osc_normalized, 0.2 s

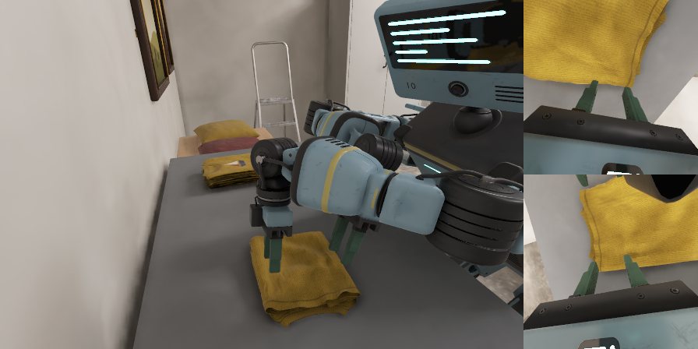R 506 95 86, 38 16 -91, 1 -99 -16, 46. L 647 82 88, 12 16 -98, 1 99 16, 45. Base. Camera 735 545 483, -15 -90 -41, -98 19 -6

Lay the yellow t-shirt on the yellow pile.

[0.006, -0.171, 0.010, -0.033, 0.014, 0.000, 0.16, 0.001, -0.158, 0.007, -0.018, 0.010, 0.000, 0.19, 0.000, 0.000, 0.000]
